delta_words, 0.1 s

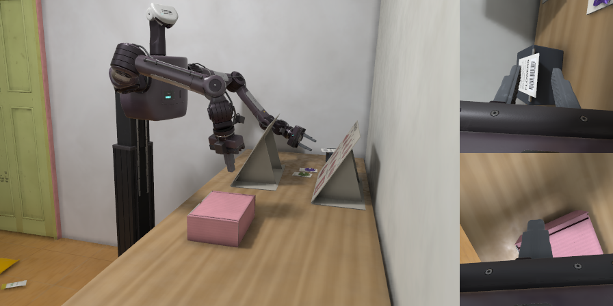R 10 345 1261, 18 95 25, 81 0 -58, 0. L 429 403 1947, 74 33 -59, -37 93 4, 40. Base. Camera 503, 0 23 97, 100 -2 0

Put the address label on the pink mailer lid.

R right 1 down 1 tipaway 0 open 1 L right 1 down 1 tipaway 0 B500500500
